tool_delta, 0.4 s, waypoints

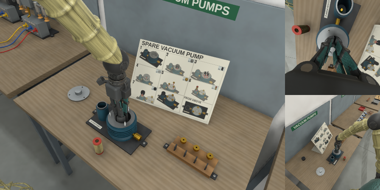R -80 628 559, 0 100 -1, 61 0 79, 15. Base. Camera 1653, 1 70 71, 100 -2 0

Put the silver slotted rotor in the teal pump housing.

R501500508500500500485 B500500500
